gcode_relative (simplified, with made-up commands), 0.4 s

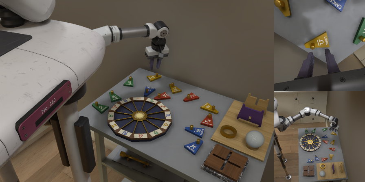R 879 -150 953, 14 12 -98, -64 77 1, 27. Base. Camera -270 -455 1609, 78 27 -57, 34 -94 1

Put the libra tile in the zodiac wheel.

G91 G1 X11.4 Y-9.9 Z-11.7 A-0.1 B-0.4 C1.4 S27.2
